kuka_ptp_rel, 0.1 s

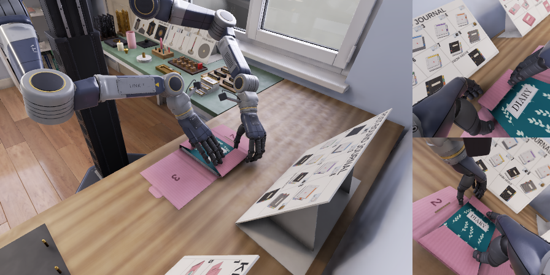R joints -1 70 -98 76 41 -66 83, 480 117 784, -11 7 -99, 98 16 -10, 96, tips 13 24 124, 25 135 106, 4 141 113, -17 136 106, -36 119 90. L joints 53 73 -109 71 97 -25 -6, 589 224 770, 0 -24 -97, -94 33 -9, 65, tips 16 -6 125, 21 -87 126, 4 -86 125, -12 -87 121, -27 -89 109. Torso joints 536. Base. Camera 899 -300 1324, -52 56 -64, 70 71 5

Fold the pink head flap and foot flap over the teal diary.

L: PTP_REL {A1 0.52, A2 -0.77, A3 0.39, A4 0.01, A5 0.21, A6 0.50, A7 -1.16}
L: GRIP(64.0)
